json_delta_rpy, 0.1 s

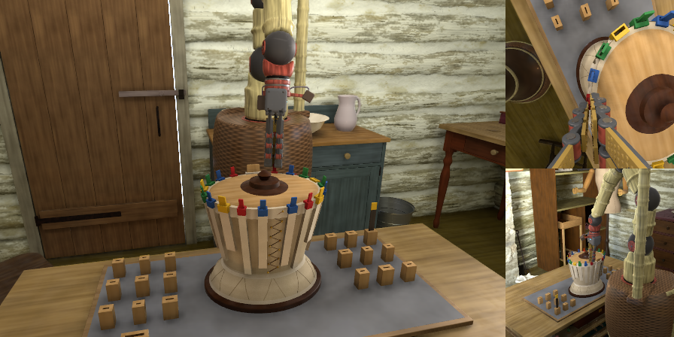R 410 -196 289, 12 -11 -99, 82 -55 17, 2. Base. Camera 1141 -642 551, -84 44 -32, 47 88 0

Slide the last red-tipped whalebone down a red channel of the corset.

{"arm": {"position": {"x": -0.4, "y": 0.1, "z": 1.8}, "rotation": {"roll": 0.0, "pitch": -0.2, "yaw": 0.1}, "grip": 0.09}}
